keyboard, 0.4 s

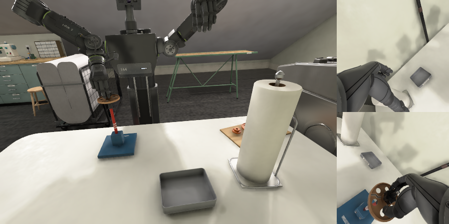R -264 210 607, 0 100 1, 30 1 -95, 38, tips 12 14 104, 20 65 105, 5 65 105, -8 34 55, -18 33 50. L 94 -11 558, 0 100 0, -5 0 100, 81, tips 13 10 103, 18 -89 104, 3 -90 105, -11 -90 102, -24 -88 86. Base. Camera 487, -2 45 89, 100 4 0

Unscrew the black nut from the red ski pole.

R> e50 x1 L> d1
